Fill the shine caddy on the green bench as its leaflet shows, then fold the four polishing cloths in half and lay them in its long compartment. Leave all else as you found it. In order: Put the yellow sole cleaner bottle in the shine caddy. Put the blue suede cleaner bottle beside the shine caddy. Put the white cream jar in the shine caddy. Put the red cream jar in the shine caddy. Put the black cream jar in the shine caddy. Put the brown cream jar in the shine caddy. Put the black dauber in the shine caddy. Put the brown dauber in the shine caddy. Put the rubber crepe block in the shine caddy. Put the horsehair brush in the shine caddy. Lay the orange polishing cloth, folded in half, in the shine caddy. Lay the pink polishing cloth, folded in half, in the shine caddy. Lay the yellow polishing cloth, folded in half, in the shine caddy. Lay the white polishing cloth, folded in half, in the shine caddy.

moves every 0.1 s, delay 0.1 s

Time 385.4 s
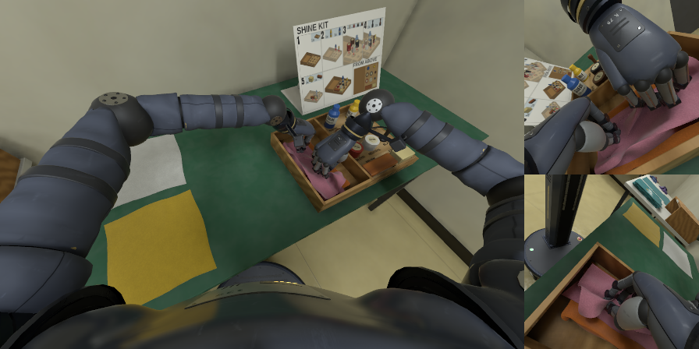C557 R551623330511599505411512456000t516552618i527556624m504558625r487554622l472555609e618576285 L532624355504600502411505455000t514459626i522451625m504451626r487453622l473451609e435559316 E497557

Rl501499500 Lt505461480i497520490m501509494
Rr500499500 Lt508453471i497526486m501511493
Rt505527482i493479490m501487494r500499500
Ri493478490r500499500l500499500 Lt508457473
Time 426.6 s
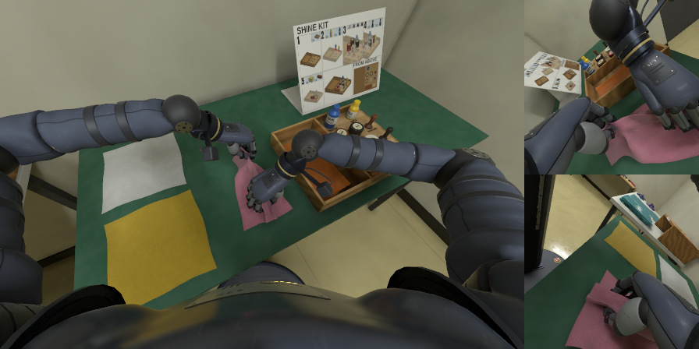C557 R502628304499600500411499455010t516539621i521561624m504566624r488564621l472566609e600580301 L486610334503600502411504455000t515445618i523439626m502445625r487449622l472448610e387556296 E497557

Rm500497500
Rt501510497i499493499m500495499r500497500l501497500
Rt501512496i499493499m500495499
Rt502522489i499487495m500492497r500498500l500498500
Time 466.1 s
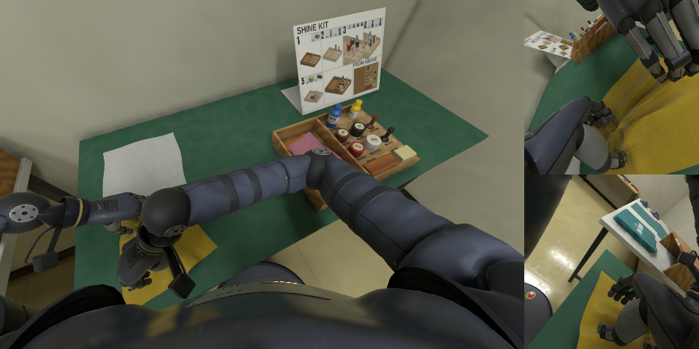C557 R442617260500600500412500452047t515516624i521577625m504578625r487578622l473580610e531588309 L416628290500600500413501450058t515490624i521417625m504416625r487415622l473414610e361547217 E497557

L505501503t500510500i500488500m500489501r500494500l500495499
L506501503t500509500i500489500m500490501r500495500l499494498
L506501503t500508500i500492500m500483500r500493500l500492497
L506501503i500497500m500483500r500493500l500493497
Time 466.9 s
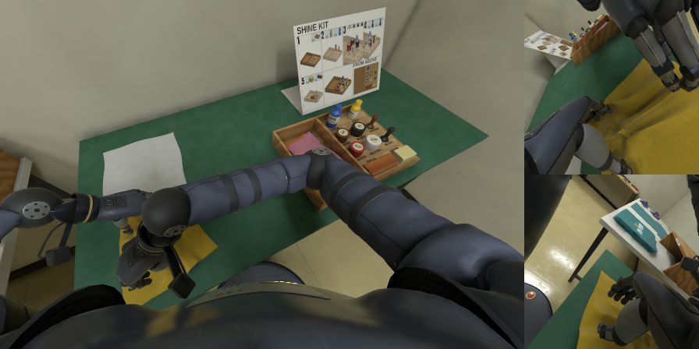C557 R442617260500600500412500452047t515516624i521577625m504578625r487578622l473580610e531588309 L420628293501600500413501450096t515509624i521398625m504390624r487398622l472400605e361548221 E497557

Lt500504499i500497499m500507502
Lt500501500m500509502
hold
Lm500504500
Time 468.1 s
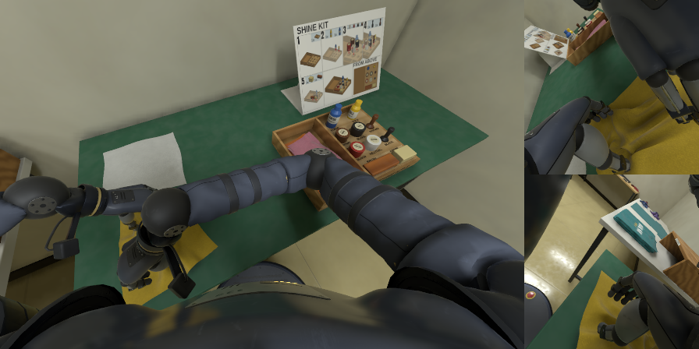C557 R442617260500600500412500452047t515516624i521577625m504578625r487578622l473580610e531588309 L428622292492600495415491448086t515503625i521402626m504401625r487401622l472403606e360549227 E497557

L520500497498493504500
L515502498498494502500i500499500
L507504498
L501507498
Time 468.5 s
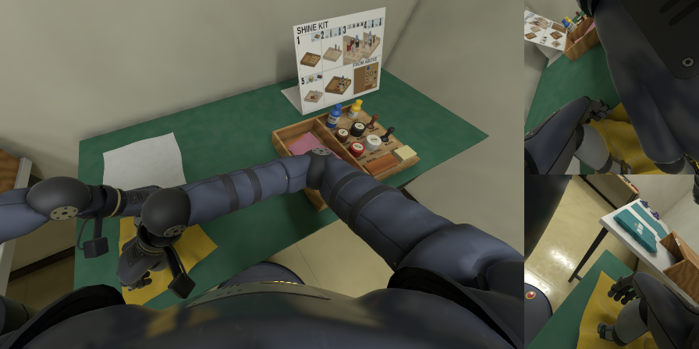C557 R442617260500600500412500452047t515516624i521577625m504578625r487578622l473580610e531588309 L433623291489599492420486442090t515506624i521401625m504401625r487400622l472403606e359551233 E497557

L499509498
L499509499
L500505499
hold
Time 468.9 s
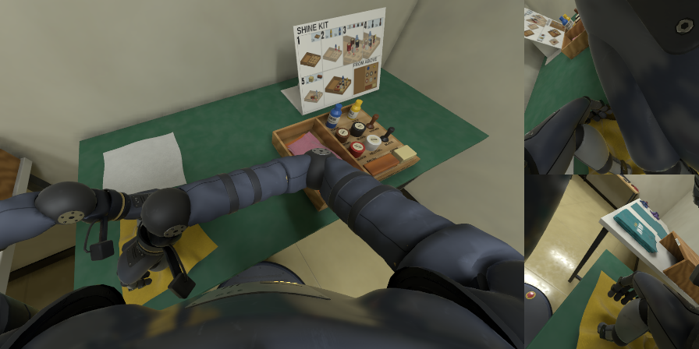C557 R442617260500600500412500452047t515516624i521577625m504578625r487578622l473580610e531588309 L433626291489599492419486442090t515506624i521401625m504401625r487400622l472403606e359552234 E497557

hold
L504501501500501500500
L508501503500502501500m501499501
L510501504500502501500
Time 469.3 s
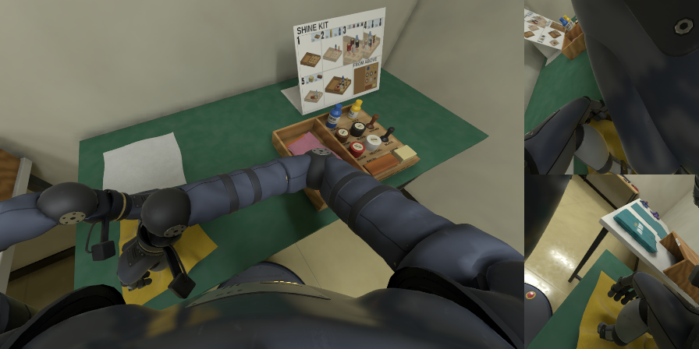C557 R442617260500600500412500452047t515516624i521577625m504578625r487578622l473580610e531588309 L435626291489599493419486443088t515506624i521401625m503404625r487400622l472403606e360552236 E497557

L511501504499502500500m501495501
L511501504499503500500m501493500
L511501503500503500500m501492500
L511501503500503500500m501490500
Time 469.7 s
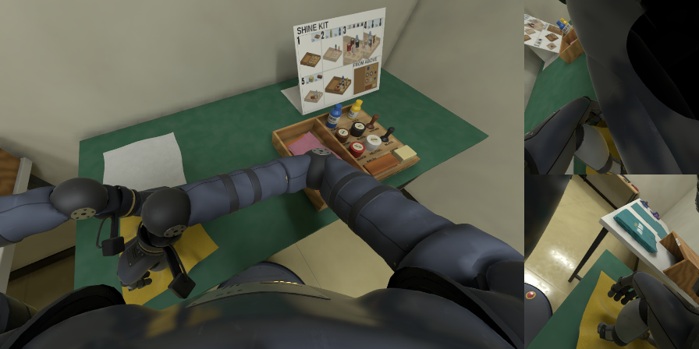C557 R442617260500600500412500452047t515516624i521577625m504578625r487578622l473580610e531588309 L438626293488599493417486445087t515506624i521401625m504406625r487400622l472403606e360554240 E497557

L511501503499503500500m501490500
L511501503499503500500m501490500l500498499
L511501502499503501500
L510501502499503501500m500490499
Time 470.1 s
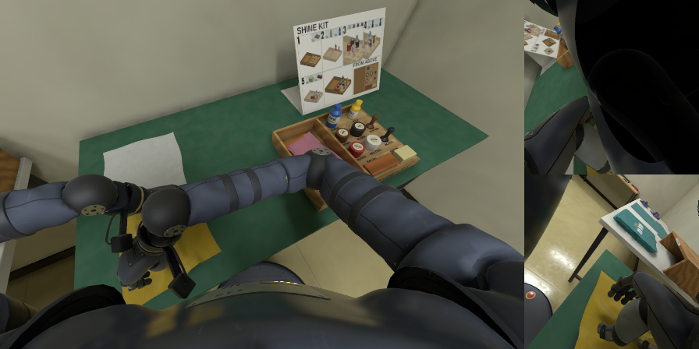C557 R442617260500600500412500452047t515516624i521577625m504578625r487578622l473580610e531588309 L443626294488599493415486449089t515506624i521401625m504403626r487400622l472402606e361556247 E497557

L511502502e502501516
L511502502500503500500m500490499
L511501501500503500500
L510501501499503500500
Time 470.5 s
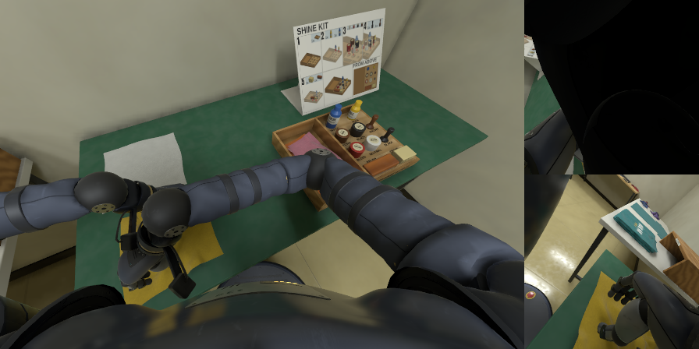C557 R442617260500600500412500452047t515516624i521577625m504578625r487578622l473580610e531588309 L446627295488599494414487451090t515506624i521401625m504401625r487400622l473402606e362557251 E497557

L510501501499503500500
hold
Lm501494499
Lm501495499
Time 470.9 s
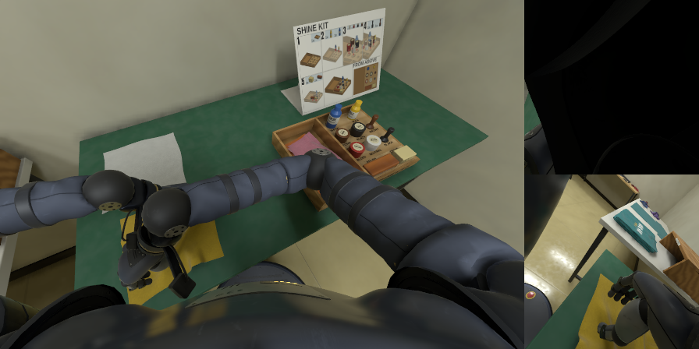C557 R442617260500600500412500452047t515516624i521577625m504578625r487578622l473580610e531588309 L449627295488599494413487453092t515506624i521401625m504397625r487400622l473402606e363558255 E497557

hold
L501501500m501497500
Rt500496500i500505500m500504500r500504500l500504500 L500500501m501498500
Rt500491500i500509500m500508500r500509500l500506500 L497496504500500499500m501498500
R501500501m500508500 L492491508501499498500t500496500i500504500m500503500r500503500l500502501
R502501501t500495500 L488489509502498497500m499506500r500504500
R502501501l500503500 L486490508502498497500t500494500i500505500m499510501r500504500l500504502
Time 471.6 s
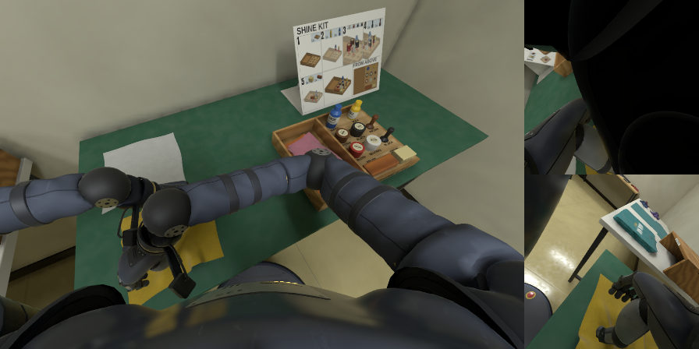C557 R442617260500600500412500452062t515508624i521585626m504586625r487586622l473586610e531588309 L447624297491599495413489452088t515504624i521403625m505398625r487402622l473403606e361556251 E497557

R502501501 L485493507502498497500t500495500i500504500m500506501r500504500
R502502502 L484495506502499497500t500493500i500505500m500506500r500504500l500504502
R503504503 L479498504502500497500t500494500i500505500m500505500r500504500l500504502
R503506504499500500500 L475500502502500497500t500494500i500505500m500508500r500508500l500504501
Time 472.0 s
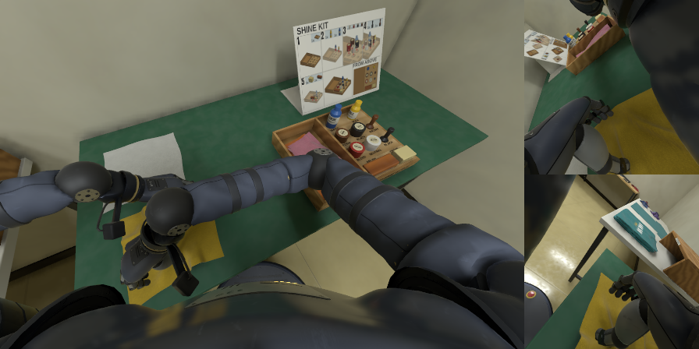C557 R443618261500600500412500452064t515507624i521586625m504586625r487587622l473589609e532589309 L441622300495600497413494450076t515498624i521408625m504406625r487406622l472407608e360554244 E497557

R504508504499499500500 L471502500502500497500t500494500i500505500m500505500r500504500l500504501
R504510505500499501500 L470503499501500497500t500495500i500505500m500508500r500507500l500504500
R504511505500499501500 L474504499501500498500t500495500i500505500m500505500l499501499
R503511503 L481504499t500495500i500505500m500505500r500505500l499499499
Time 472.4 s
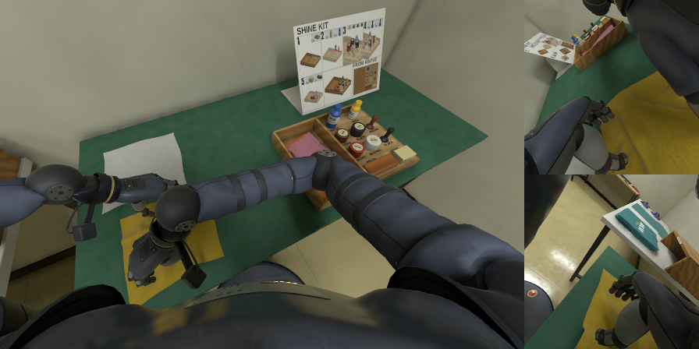C557 R445622263499600499413499451064t515507624i521586625m504586625r487587622l473589609e536591309 L428622300500600500413500450059t515490624i521415625m504416625r487414622l473416611e360550230 E497557

R501510501 L491505499t500496500i500505500m500505500r500505500l499497498
R500509501 L497506499t500496500i500502500m500502500l499502498
R500508501 L500507499t501482498i500509499m500505499r500503500l499501498
R501507500 L501508500t500494500i500504500m500502500l499499498
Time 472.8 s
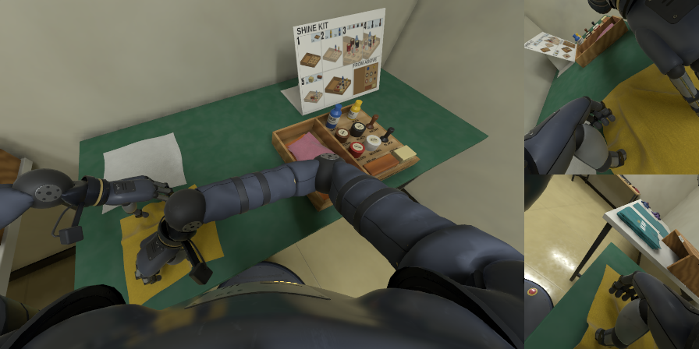C557 R445625263499600499413498450064t515507624i521586625m504586625r487587622l473589609e537592308 L425624300500600501413501450050t515486624i521420625m504420625r487420622l473418611e360550229 E497557

R501507500 L501509500t499503500i500499500m500501500l500499499
R500507500 L500509500i500496500
L500506500
hold
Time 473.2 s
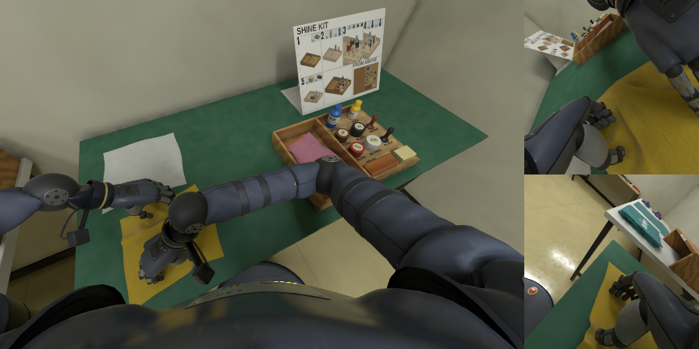C557 R445628263499600499413498450064t515507624i521586625m504586625r487587622l473589609e538594307 L425628300500600500413500450045t515482624i521422625m504422625r487421622l473419609e360551230 E497557

hold
Lt500502500
Rt500504500i500498500m500497500r500497500l500497500 Lt500500501r500503500l500503500
Rt501513500i500495500r500494500l500494500 Lt501492500i500504500m500502500r500506500l500506500
R501501500t501527497i500488499m500493499 Lt502482497i500509499m500504499
Rt503542490i500480497m500489498r500496500l500496500 L499501500500500499500t503468491i499516497m500509498r500504500l500504500
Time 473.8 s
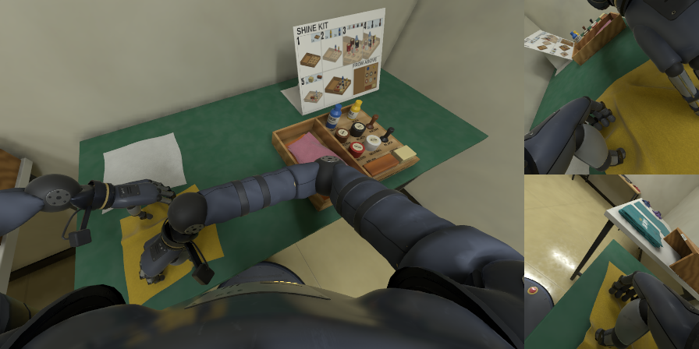C557 R445628264499600499413499450059t515509624i521582625m504584625r487583622l473584609e538593308 L425628300500600501413500450043t515481624i521424625m504423625r487425622l473423609e359551231 E497557

R500502500t504546484i500477495m500486497r500495500l500495500 Lt504464486i499520495m500512497r500504500l500504500
Rt503527490i500482496m500486498r500490500l500490500 Lt502478492i500514497m500510498r500506500l500506500
R501499500t501507498i500491498r500489500l499491500 Lt500497501i500505500m500506500r500507500l500507500
Rt499494504i500498500m500498501r500494500l500495500 Lt498509506i500501501r500507500l500507500
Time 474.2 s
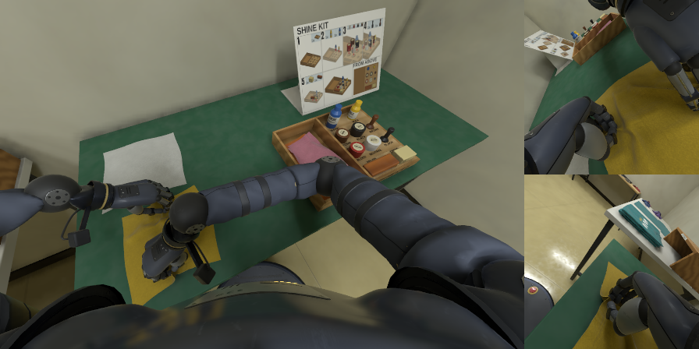C557 R445629264499600499413499450000t518551614i521563622m504570622r487577622l473578609e538594307 L425629300501600501413501450000t518449615i520439622m504435622r487430622l472428609e360551230 E497557

R501500501500500501500t498481508i500504501m500504502r500500499l500500499 Lt498510506m500501502r500506500l500505500
Rt497471509i500509502m500507502r500503500l500503500 Lt499511504i500497501m500499501r500502500l500502500
Rt498479507i500508503m500503502r501500500l500501500 Lt499514504i500495502m500497501r500498500l500498500
R501500500t499488503i500505502r500499500l500499500 L500500499t499515503i501494502m500497501r500496500l500496500
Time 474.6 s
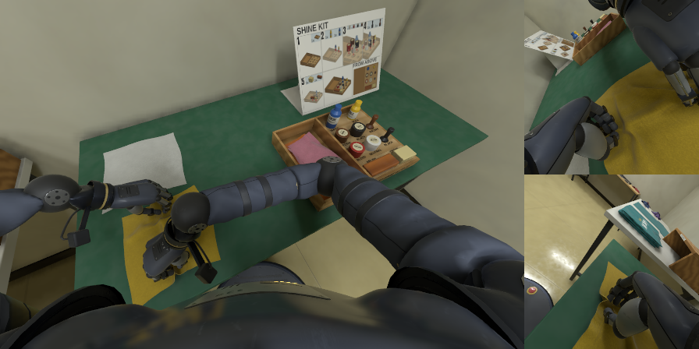C557 R446629264498600499413498450023t516532622i521568624m504571624r487572622l472575609e539594307 L424629300501600501413501450007t516460621i520439624m504436624r487437622l472435609e360551230 E497557

Rt499491502i500502501 Lm500497501r500496500
Rt500491501i500501500 Li501496501
Rt500490502i500499500 Lt500503501i500496501
Li500496501
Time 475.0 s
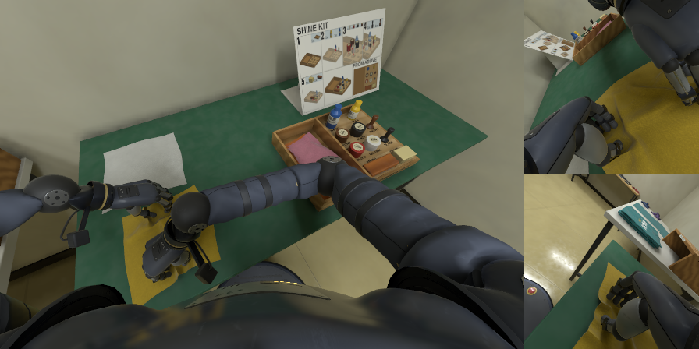C557 R446628264498600499413498450029t515527624i521571626m504571625r487571622l472573609e539594308 L424628300501600501413501450022t515472624i521435625m504433625r487433622l472431609e360550230 E497557

Rt500490502 Lt500503501i500496501
Rt500490501 Li500496501
R502501502t500490501 L500500501
R502494502t500490501 L501493501t500503501
R503487502t500488500i500504500m500503500r500504500l500503500 L502486502t500507501i500493500m500496500r500496500l500496500
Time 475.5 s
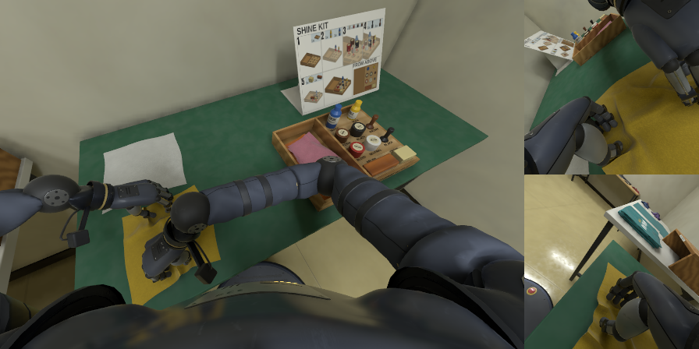C557 R446628264498600499413498450035t515521625i521570626m504571625r487571622l472573609e539593308 L424628300501600500413501450025t515473624i521432626m504433625r487432622l472431609e360550230 E497557

R503485501t500496500i500505500m500505500r500505500l500505500 L503485503t500506500m500494500r500495500l500494500
R503489500t500502499m500504500l500504500 L504488503t500502499i500499499m500497500r500497500l500497500
R504494501499500501500t500500499i500507500m500507500r500507500l500507500 L507494505500501501500t500507499i500495499m500492500r500492500l500492500
R507498502499501502500t500500499i500504500m500504500r500504500l500504500 L509498507499501502500t500503500i500498500m500497500r500496500l500496500
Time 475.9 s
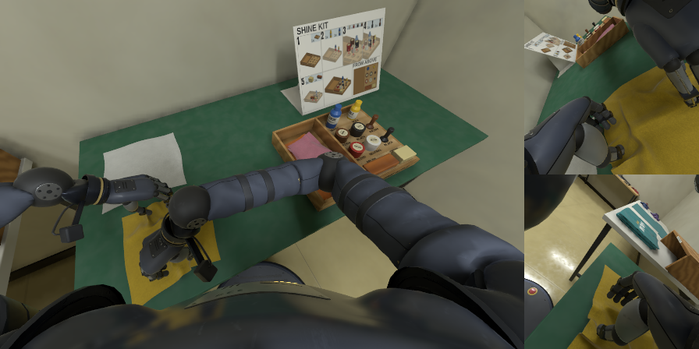C557 R447623264498600499413498450045t515515625i521575626m504575625r487576622l472578609e540592309 L426622301501600501413501450035t515478624i521427625m504428625r487428622l472426609e360550231 E497557

R509501503498503503500t500493500i500509500m500509500r500509500l501506501 L512500509498502503500t500510500i500490500m500490500r500489500l500489500
R510501503498504503500t500497500i500503500m500503500r500503500l500503500 L514501510497504505500t500503500i500497500m500497500r500497499l500496500
R510501503498504504500t500490500i500510500m500510500r500510500l500510499 L514501511497504506500t500510500i500490500m500489500r500490499l500490500
R509501504498503504500t500497500i500503500m500503500r500503500l500504500 L512501510498503505500t500503500i500498500m500497500r500498500l500498500
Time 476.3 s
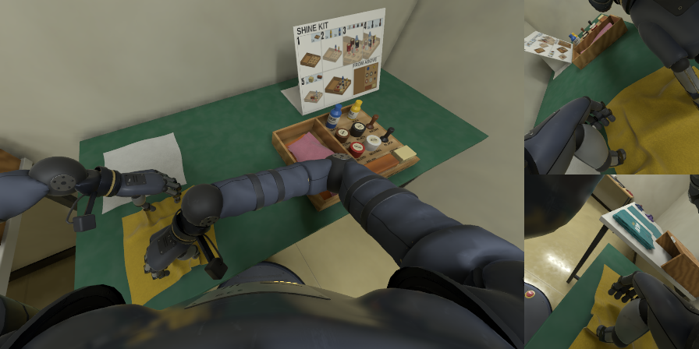C557 R451623265493600497411493454057t515511624i521583626m504583625r487583622l473584610e547594309 L431623305495600497411494454051t515486624i521420625m504420625r487419622l472417609e360553242 E497557

R507501502498503503500t500490500i500510500m500510500r500510500l500506499 L510501507498503504500t500510500i500490500m500490500r500490500l501495499
R505502501499502502500t500496500i500503500m500503500r500503500 L507501505499502503500t500503500i500497500m500498500r500497500l501499500
R502503501t500491500i500509500m500509500r500508500l500508497 L503502502499501502500t500510500i500490500m500490500r500490500l500492497
R500504500 L501503500t500509500i500491500m500491500r500491500l500492497
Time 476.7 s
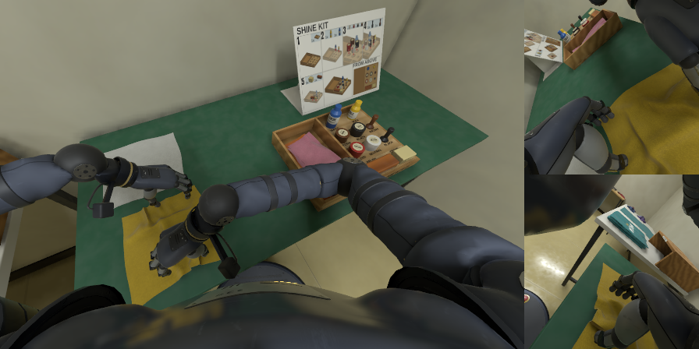C557 R453624266489599495410488458074t515502624i521591626m504591626r487592622l473591609e552596308 L434623308489599495410488458067t515494625i521412625m504412625r487411622l473412610e361555249 E497557

R500505500 L500505500l499491497
R500506500i500501499 L500507500i500497500m500497500l500495498
R501507500 L500507500l500497499
R501507500 L500507500
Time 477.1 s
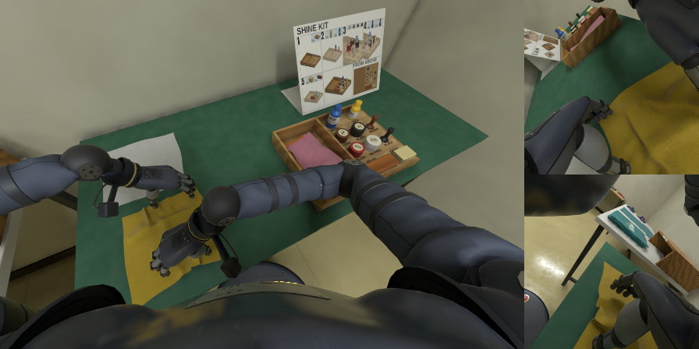C557 R453626266489599495410488458085t515497624i521597626m504597626r487597622l473597606e552597307 L434626307489599495410487458085t515503624i521403626m504403625r487402622l473404607e361556249 E497557

R500505500 L500505500
hold
L500501499500500500500
hold
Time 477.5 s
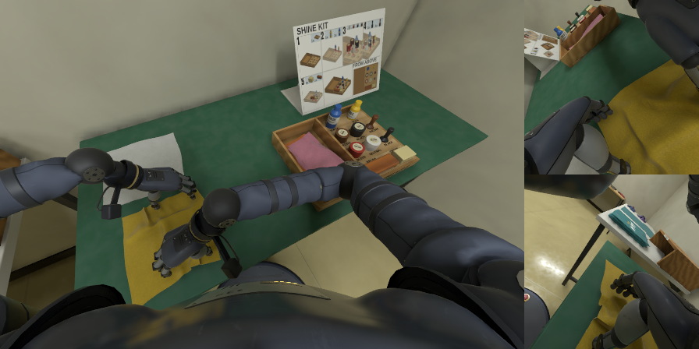C557 R453627266489599495410488458086t515496624i521597625m504597626r487597622l473597606e552598307 L434627308489599495410488458085t515503624i521403626m504404625r487402622l472402606e361556250 E497557

R501501500 L500501500
R504501501 L502501502
R507501502t501501500 L505501503e501499508
R509501503 L507501504500499500500m500498500e502500509
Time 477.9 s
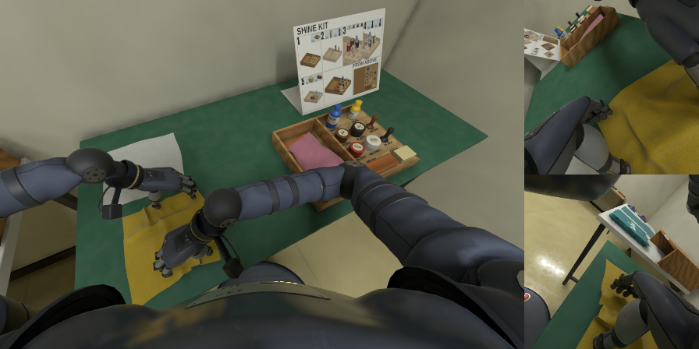C557 R455627267489599495410488458082t514500625i521597625m504597626r487597622l473597606e554597307 L435627308489599495410488458083t515503624i521403626m504407625r487402622l472402606e362556251 E497557

R510501503499499501500 L508501505m500495500e503500511
R511501503t502495500 L508500505e502502509
R511501503500499500500 L507500505m500494500e503502510
R510502503t502493499 L507501505499499501500m500495500
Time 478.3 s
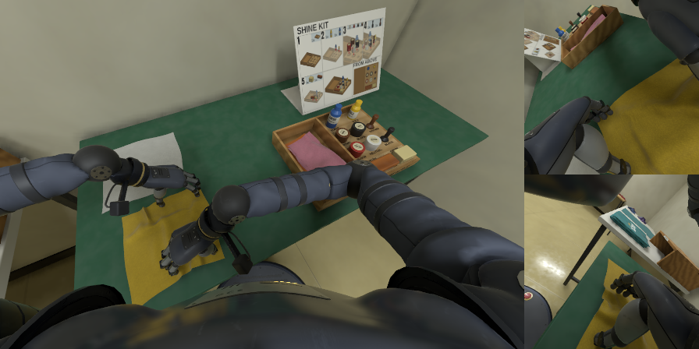C557 R458627267489599495411487456082t515500625i521597625m504597626r487597622l473597606e558597307 L438627310490599495410488457084t515503624i521404626m504405625r487402622l472402606e362556254 E497557

R510502504t502493499 L508501505
R510502504 L508501505500499500500m500494500
R510502503t502492499 L508501505
R510502503500499500500 L508501504i499499499m500493500
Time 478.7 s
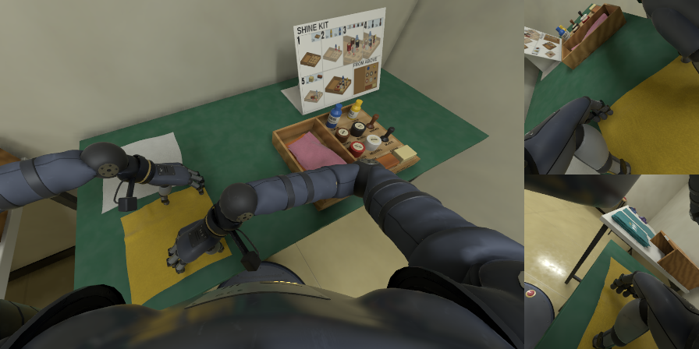C557 R462627269489599495411488456083t515499625i521597625m504597626r487597622l473597606e562596308 L441626312490599495411489456084t515503624i521404626m504404625r487402622l472402606e363557258 E497557

R510502503t502493498 L508501504
R511502504500500499500t502493498 L508501504500500500500
R511502504 L508501505
R510502503 L508501505500499500500i501500500m499493500
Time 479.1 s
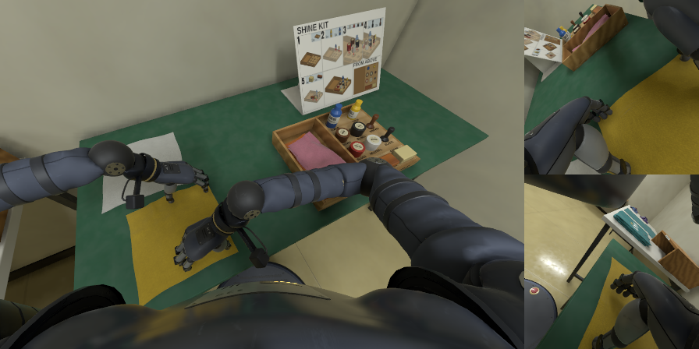C557 R465627270490599495411489456087t515495624i521597625m504597626r487597622l473597606e565595308 L444626313490599495411489456084t515503624i520403625m505404625r487402622l472402606e364557261 E497557

R509501502500499499500 L507501504500499499500
R506501501t503497500 L505501503
Rt502498500
Rt501500500
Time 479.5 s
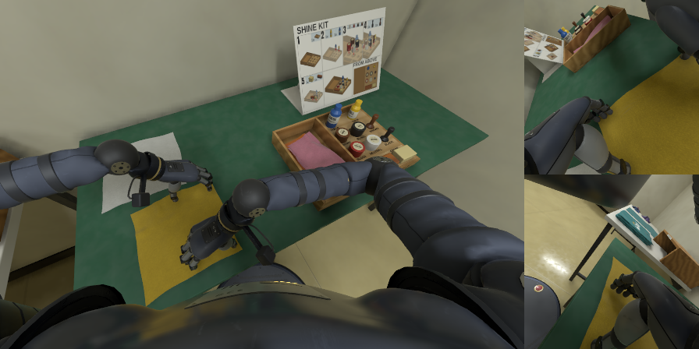C557 R468627270491599496411490455089t516493624i521597625m504597626r487597622l473597606e568594308 L446627314491600495411490455085t515503624i521403625m504403625r487402622l472402606e365558263 E497557

Rt501501500 L500501501
R500500501 L500500501
R497496500t501502501 L497497498m498494501
R494492498t500506501i500497501m500497500r500498500l500498501 L495493496t500497500i500503501m499500501r500503500l500502501
R491492496t499511502i500494501m500498500r500494500l500495502 L493492493t501491501i499507501m500505500r500507500l500505502
R489494495t499504500i500496500m500498500r500498500l500497501 L491493491t500498500i500505500m501501499r500503500l500502501
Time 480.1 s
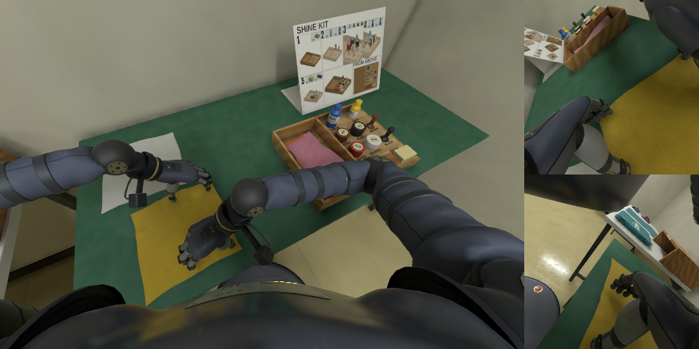C557 R467625270491599495411490455086t517495624i521596625m504596626r487596622l473597606e566594308 L445625313491599495411490455086t515502625i521404625m503398626r487403622l472403606e364557261 E497557

R485497495500501499500i500501500r500496500l500497501 L488497489501500499500t500498500m501503500r500502500l500502501
R482499494501501498500t500512500i500495500m500496499r500497500l500498501 L486499487502500498500t500499500i500502500m500504500r500503500l500503501
R478500492502500496500t499502500i500497500m500497500 L482501483502500496500t500497500i500502500m500505500
R475501491503500494500t499503500m500495500r500496500l500496501 L480501481503500494500i500505500m500507500r500505500l500503501
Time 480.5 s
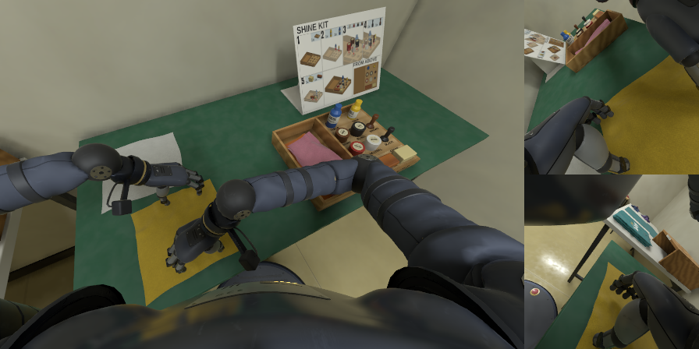C557 R460624268492600496411491455076t516502625i521593626m504594625r487591622l473593608e558594309 L440623309493600497411492455076t515498625i521409625m504404626r487408622l472407608e362555252 E497557

R475502490504500494500t499500499i500497499m500495500 L480502481503500494500t500498500m500505500l500503501
R477502491504500494500i500496500m500495500r500496500l500496500 L481503483503500494500t500498500i500504500m500505500r500504500l500504501
R483502494503500495500t500503500i500496500m500495500l500498500 L486503487502501495500t500498500m500505500
R489503496502500497500t501508500i500495500m500497500 L491503492501500497500t500498500m500505500
